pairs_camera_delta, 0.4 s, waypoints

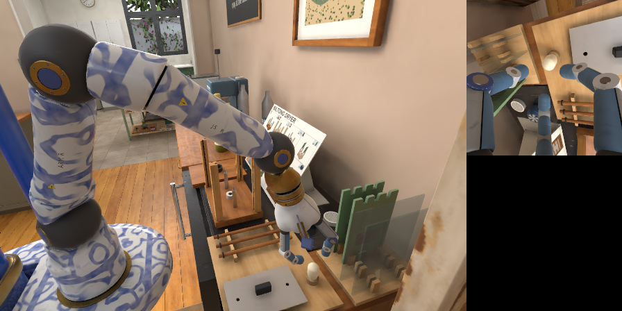R 168 203 521, 39 83 40, -80 8 60, 47, tips 0 -31 146, 27 16 146, -27 16 146. Base. Camera 539, -6 -90 -44

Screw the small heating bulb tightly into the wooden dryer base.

position x=+11 y=+20 z=+13 rotation rx=+0.5 ry=-5.7 rz=+11.6 grip=-11 thumb thumb_x=+0 thumb_y=+6 thumb_z=-1 index index_x=-7 index_y=-4 index_z=-1 middle middle_x=+7 middle_y=-4 middle_z=-1 | base forward=+0 left=+0 turn_left=+0.0
